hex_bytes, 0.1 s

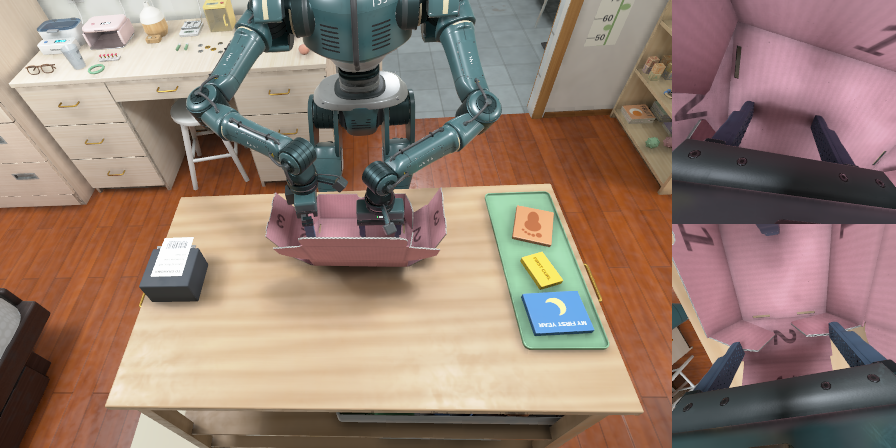R -129 773 650, 0 100 2, 6 2 -100, 110. L 39 852 645, 0 100 -1, -100 0 4, 74. Base. Camera 867, -7 77 63, 100 9 0

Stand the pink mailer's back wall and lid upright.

7FE8048077FE8028115E4800800800800800800520800800800
